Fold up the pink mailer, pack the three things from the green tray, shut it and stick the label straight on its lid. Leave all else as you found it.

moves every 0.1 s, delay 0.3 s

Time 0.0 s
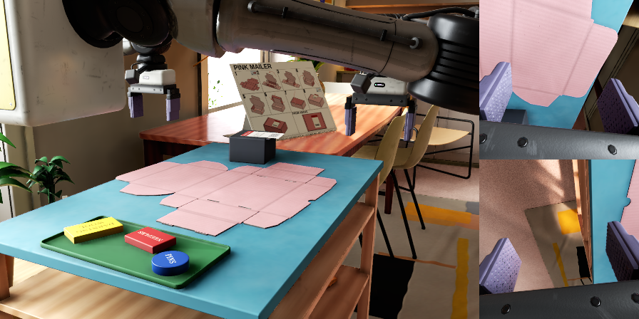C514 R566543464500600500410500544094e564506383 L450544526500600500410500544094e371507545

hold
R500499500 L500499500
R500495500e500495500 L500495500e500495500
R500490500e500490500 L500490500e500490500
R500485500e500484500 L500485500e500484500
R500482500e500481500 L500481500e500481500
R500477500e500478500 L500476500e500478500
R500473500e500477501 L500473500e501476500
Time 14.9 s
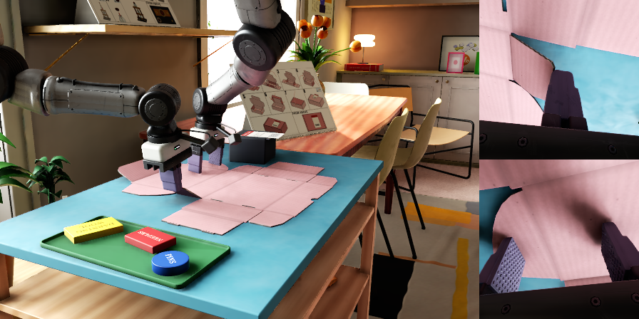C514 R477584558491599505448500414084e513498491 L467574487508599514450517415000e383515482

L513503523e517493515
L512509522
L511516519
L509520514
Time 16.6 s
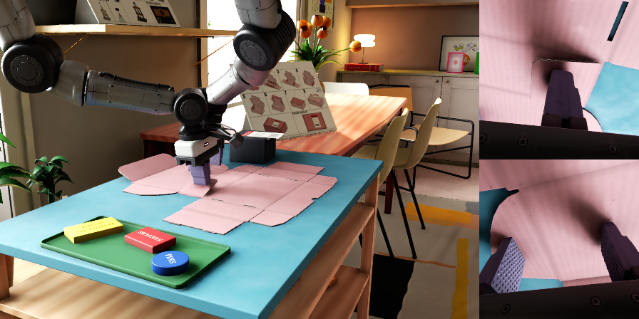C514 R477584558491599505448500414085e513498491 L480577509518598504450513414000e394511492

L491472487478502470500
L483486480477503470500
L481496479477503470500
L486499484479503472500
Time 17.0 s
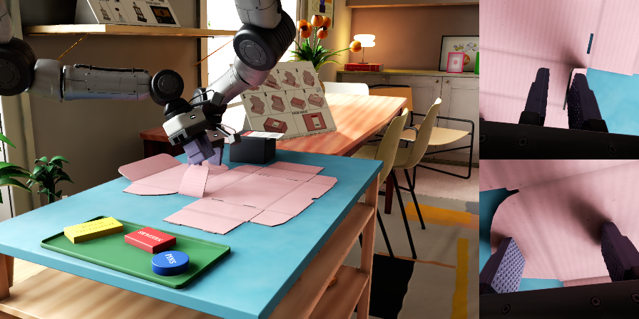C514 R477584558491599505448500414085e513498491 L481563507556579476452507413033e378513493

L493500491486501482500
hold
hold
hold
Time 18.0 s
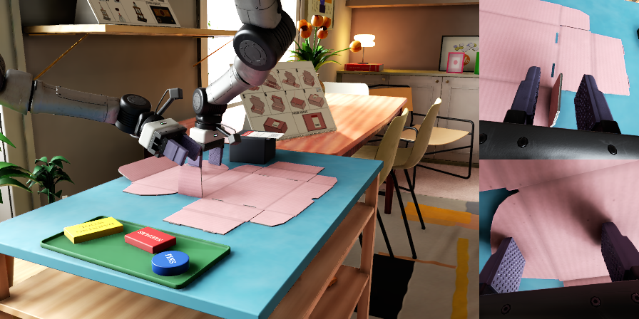C514 R477584558491599505448500414085e513498491 L475562501578544455450500413040e369515487

L508524493
L511520492
L510513493
L505506497
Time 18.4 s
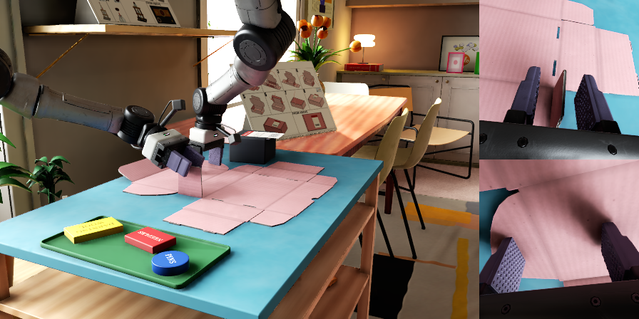C514 R477584558491599505448500414085e513498491 L477570499578543455450500413040e377515485

hold
hold
hold
hold
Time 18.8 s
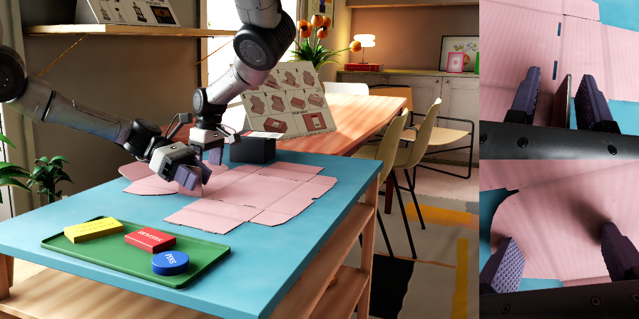C514 R477584558491599505448500414085e513498491 L480575497578543455450500413040e381515484

hold
L500500498
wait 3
R500497497500501500460 L499501499500500500460
R502486498500500500460
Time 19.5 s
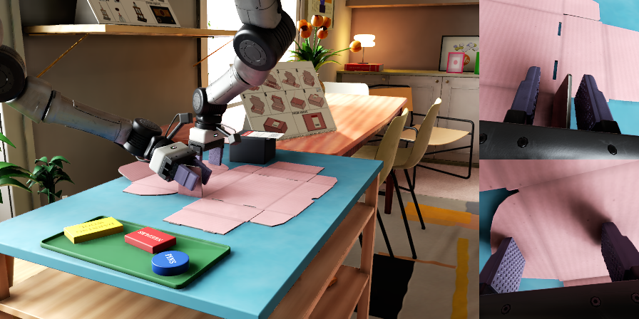C514 R477584558491599505448500414085e513498491 L481575497578544455450500413040e381515484

R510475503500500501460
R522470511500499501500
R533478515500499500460
R537488517500499500460
R533496514500499500460
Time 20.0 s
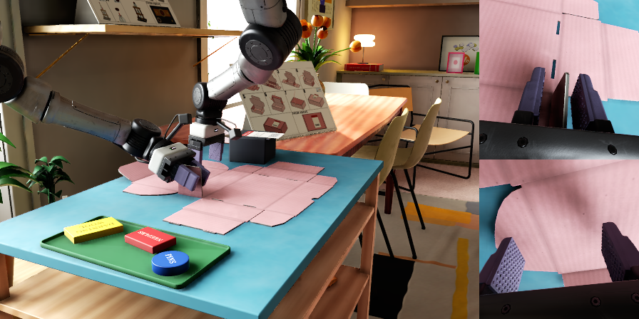C514 R480577558491599505448500414079e521496490 L480575497578544455450500413023e381515484

R525497512500499500460
R513499506500499500460 L500500500
R505500502500500500460
R500500500500500500460
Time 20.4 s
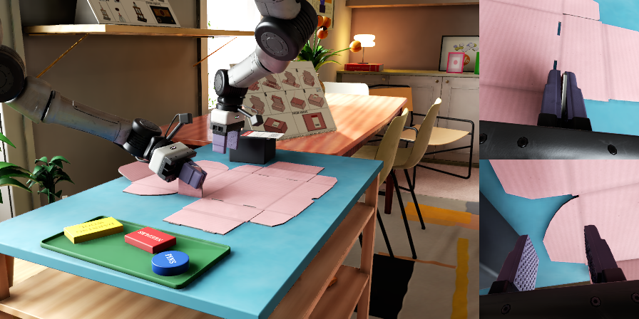C514 R494572564491599505450500413045e525492493 L480575497578544456450500413003e381515484

R500500500500500500465
hold
hold
hold
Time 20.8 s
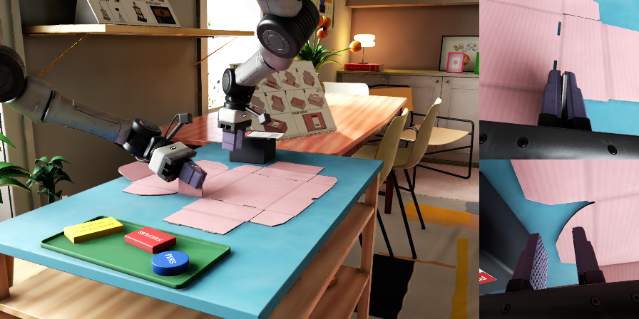C514 R496572565491599505450500413021e525492493 L480575497578544455450500413002e381515484

hold
hold
hold
hold
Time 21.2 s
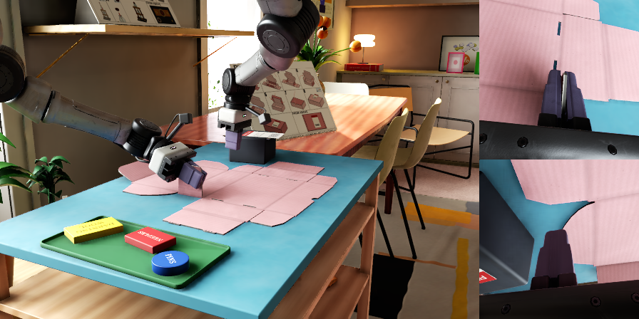C514 R496572565491599505450500413000e525492493 L480575497578544455450500413002e381515484

L501500501
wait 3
R504500504500504499500 L493499505500504500500
R508500508499507498500 L486499512500507500500
R512499512499510498500 L479499518500510500500
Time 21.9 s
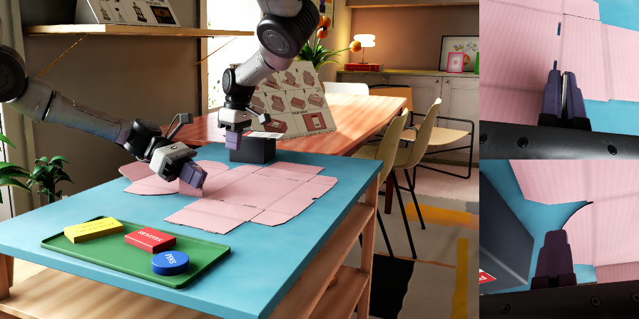C514 R496572565491599505450500413000e525492493 L481575497578544455450500413002e381515484

R513499512499511499500 L476500519500511501500
R515500507499513499500 L472500519500513501500
R515500504499514498500 L470500519500514500500
R516499500499515498500e506497501 L467500519500515500500
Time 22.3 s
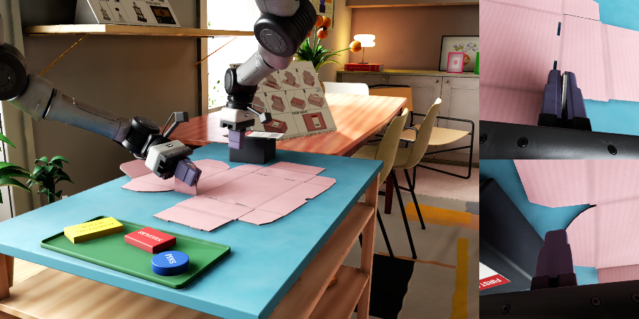C514 R500572569493600505441500419000e523491496 L474574502573543447441501419002e380513491

R516500496498515498500 L466500518500515500500
R516501489498514499500 L466500516500514500500
R512503484499514499500 L467500513500514500500
R509507480499513499500 L467501511500513501500
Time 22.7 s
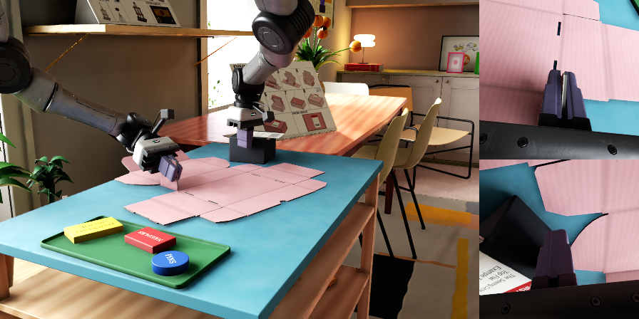C514 R506572570496600504426500433000e525490496 L461574510561544434426500433002e378510501

R506511479498512499500 L470501509500512501500
R502513481498511499500 L473501507500511500500
R498514483498509499500 L478501505500509500500
R497513489 L487501503501505500500
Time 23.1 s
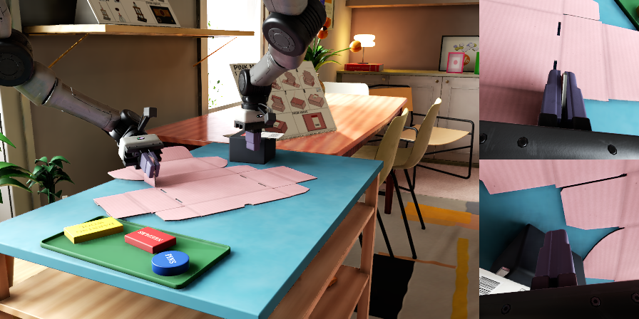C514 R511573563498600503414500448000e529492490 L448574516547544423414500448002e376507507

R499511496
R501506500
hold
hold
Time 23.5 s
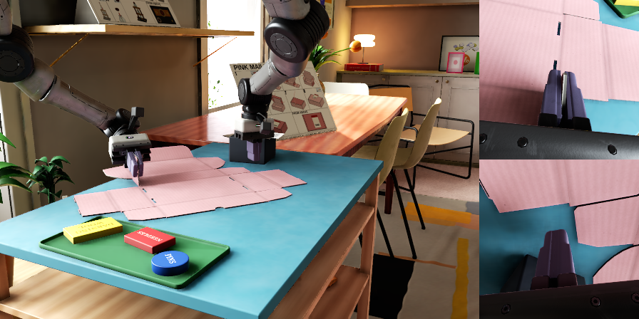C514 R510579557500600500410500457000e528494487 L440575517538544419409501457002e375506509

hold
R499510500
R497518499499501500500
R493515497
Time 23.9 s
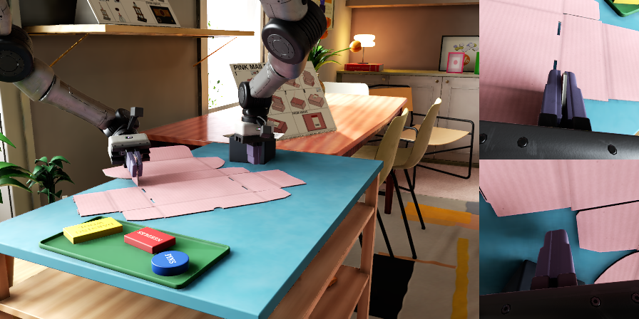C514 R511580557500600500410500457000e528495487 L440575517538544419409501458002e375506509

R492505497
R493500496
R492499496
R493496497500500501500
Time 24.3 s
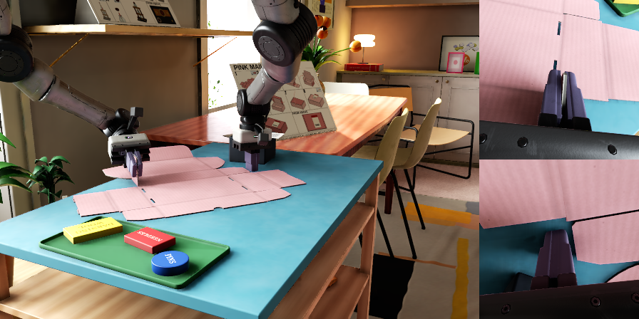C514 R509585557500600500409499458000e523496489 L440575517538544419409501457002e375506509

R494493498498500504500 L501500500500500500500
R495491498496500509500
R494490498495500512500
R493488497496500510500
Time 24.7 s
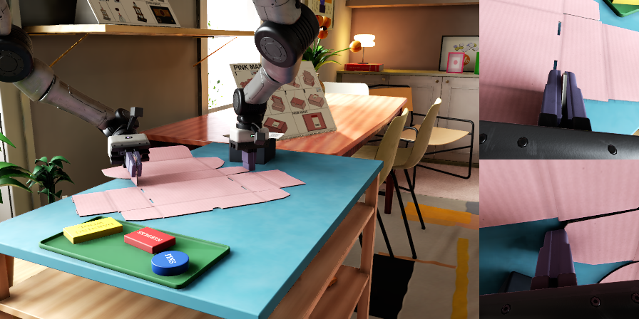C514 R507583556498600499409498458000e525496488 L440575517538544418409499458002e375506509

R489486495497500507500
R484485492
R478486490
R472490487
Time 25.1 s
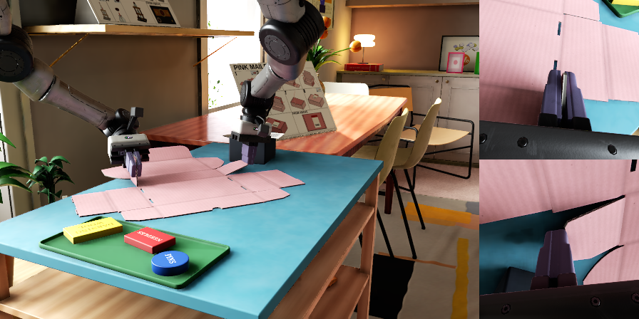C514 R506578555486599494410485459000e527495487 L440575517538544418410499457003e375506509

R466494484500499500500
R470496485e500504493
R474497488501500498500
R476503489
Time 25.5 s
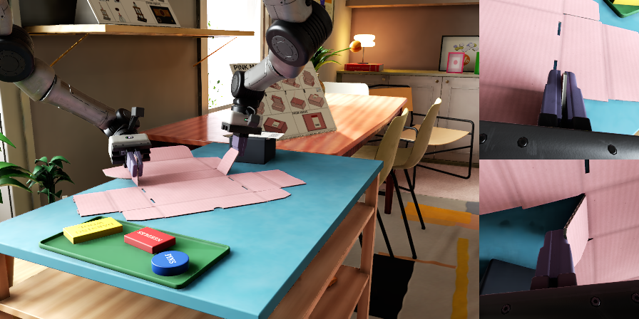C514 R496573551486599493410484458000e529496483 L440575517538544419409500457003e375506509

R476509489
R479516490
R483519492
R488521494
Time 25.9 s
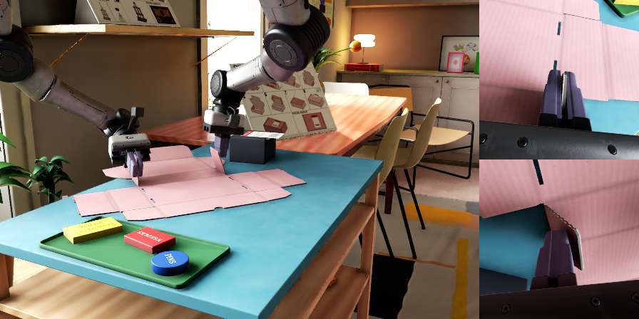C514 R486574546488599494410486458000e527499481 L440575517538544419410500457002e375506509

R493519496
R497512498
hold
hold
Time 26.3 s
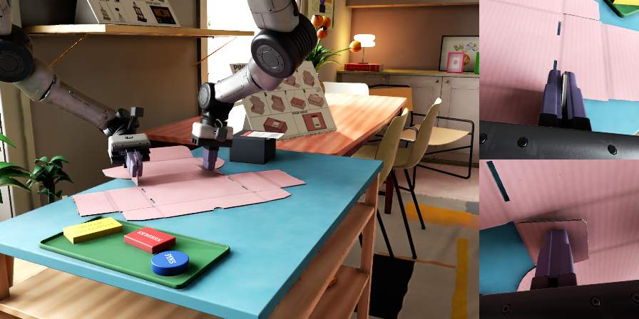C514 R480582543488599494410486458000e521502481 L440575517538544419409500457002e375506509

R500490500501500499500
R501476500501500498500
R505462498501500498500
R510457493501500498500
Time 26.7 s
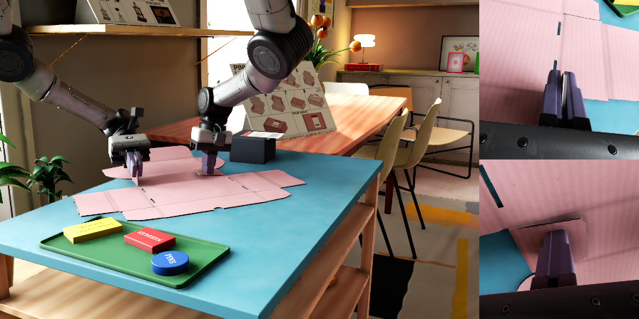C514 R480582543488599494410487458000e521502481 L440575517538544419410500457002e376506509

R521468481501500498500
R532485469501500497500
R540500463
R542506463501500498500e535487467
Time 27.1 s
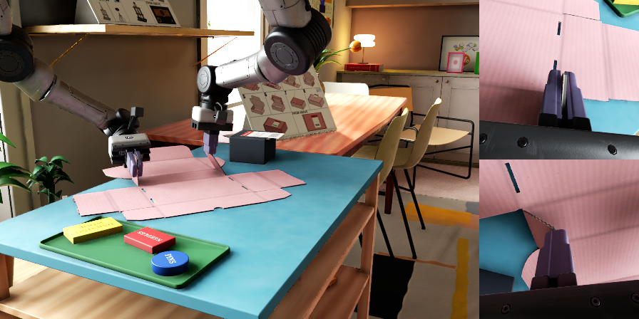C514 R484566540491600497410490458000e532499476 L440575518538544419409500458002e376506509

R545507468501500498500
R548506471501500497500
R550507475
R550507477501500498500
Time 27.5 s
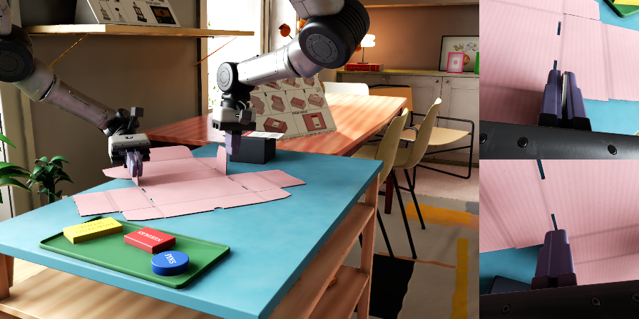C514 R501567525495600498409494458000e547494462 L440575517538544419410500457002e376506509

R550509480501500497500
R547513481501500497500
R535523485
R521530490
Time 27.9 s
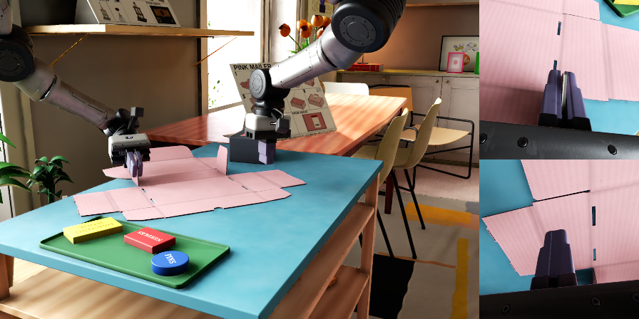C514 R522570515498600499409498458000e557487451 L441575517538544419409500457002e376506509

R506531495
R499526498
R495515498
R494505497
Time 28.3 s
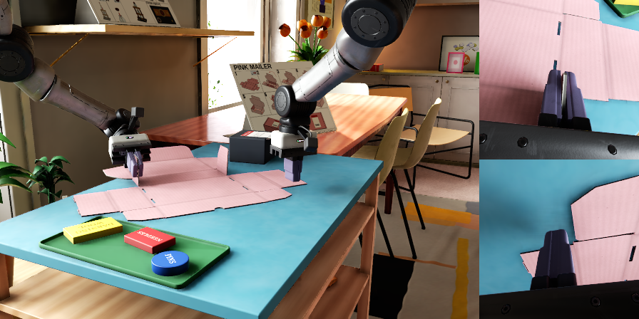C514 R532581510499600500409499458000e556487449 L440575517538544419409500458002e376506509

R490500496
R488499495
R491496496499500501500
R493492498498500504500
